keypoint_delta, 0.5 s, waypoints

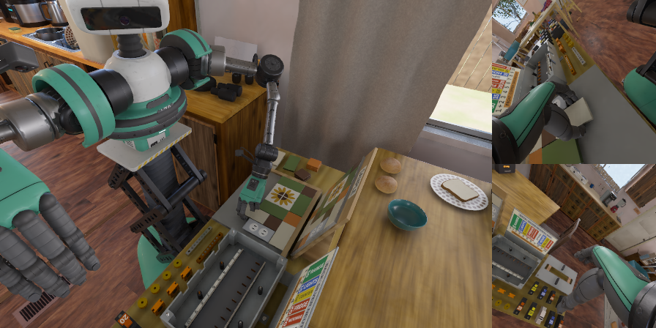R -218 265 163, 0 100 -1, 85 0 -53, 96, tips 15 -12 123, 21 106 124, 4 106 125, -13 107 122, -28 104 102. L 22 728 585, 5 100 -3, 53 -1 85, 53, tips 14 -12 125, 24 -80 125, 6 -81 126, -10 -43 56, -22 -42 51. Base. Camera 1556, 1 66 75, 100 -2 0

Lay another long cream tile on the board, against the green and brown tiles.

R500500500 L500489501503501504499501496t500500500i500498500m500500500r500500500l500500500 B500500500
